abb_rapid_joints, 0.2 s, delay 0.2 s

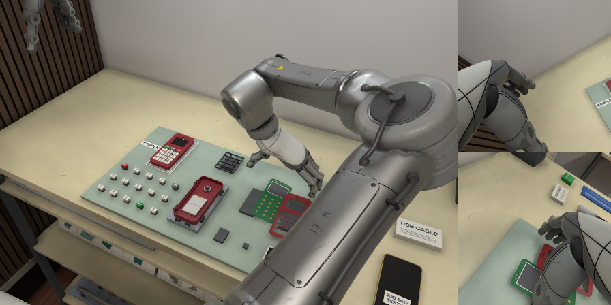R joints 111 54 -109 90 -86 91 -32, 635 -234 58, 17 11 -98, -7 -99 -12, 104, tips 7 -24 126, 25 126 126, 6 126 127, -11 127 123. L joints 87 68 -34 113 83 -108 60, 595 263 323, 0 0 -100, -100 0 0, 104, tips 9 10 133, 25 -112 135, 7 -113 135, -11 -113 131. Torso joints 555. Camera 25 -299 628, 73 23 -65, 32 -95 2
T_ROB_R: MoveAbsJ [111.3,54.1,-109.0,89.6,-86.1,90.9,-32.1], vmax, fine, tool0;
T_ROB_R: g_MoveTo 103.7;
T_ROB_R: Set_thumb [7.2,-23.8,126.2];
T_ROB_R: Set_index [24.8,126.3,126.1];
T_ROB_R: Set_middle [6.4,126.4,126.8];
T_ROB_R: Set_ring [-11.3,126.8,123.4];
T_ROB_L: MoveAbsJ [86.7,68.3,-34.3,113.5,83.2,-107.5,60.2], vmax, fine, tool0;
T_ROB_L: g_MoveTo 103.7;
T_ROB_L: Set_thumb [8.8,9.9,133.1];
T_ROB_L: Set_index [24.9,-112.5,134.8];
T_ROB_L: Set_middle [6.5,-112.6,135.3];
T_ROB_L: Set_ring [-11.3,-113.2,131.3];
Set_torso [554.9];

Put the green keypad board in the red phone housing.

T_ROB_R: MoveAbsJ [110.6,53.4,-108.7,86.8,-83.6,92.3,-28.0], vmax, fine, tool0;
T_ROB_R: Set_thumb [7.4,-24.1,126.1];
T_ROB_R: Set_middle [6.3,125.9,126.9];
T_ROB_R: Set_ring [-11.3,126.5,123.3];
